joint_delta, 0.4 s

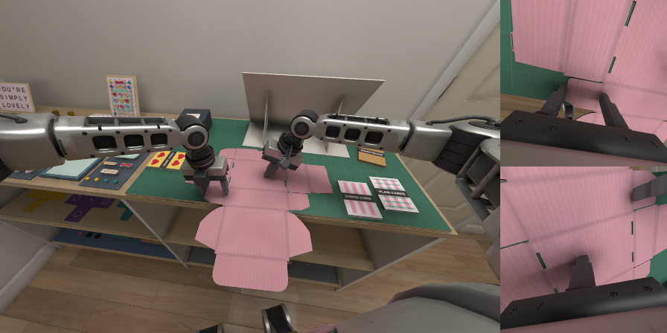R joints 73 51 -86 100 87 -63 -115, 469 -164 24, 12 35 -93, 30 88 37, 0. L joints 91 16 -107 88 95 -69 51, 440 14 26, -3 -9 -100, -32 -94 9, 62. Torso joints 420. Base. Head -14 45. Camera 116 -18 436, 69 -17 -70, -24 -97 0

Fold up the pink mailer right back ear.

R487488493483494516495500 L503527546509544501468499 T499 B500500500 E501500
